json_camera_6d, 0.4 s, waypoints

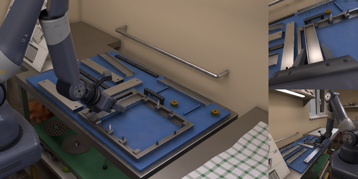R -61 54 1184, 56 28 78, 67 40 -62, 52. Base. Camera 694, 5 -86 -51
{"arm": {"position": [-0.061, 0.054, 1.184], "rotation": [0.487, -0.872, -0.037, 0.674, 0.403, -0.619], "gripper": 0.052}, "base": [0.000, 0.000, 0.000]}

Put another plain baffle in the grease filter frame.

{"arm": {"position": [-0.079, 0.001, 1.182], "rotation": [0.402, -0.915, 0.025, 0.799, 0.338, -0.498], "gripper": 0.056}, "base": [0.000, 0.000, 0.001]}
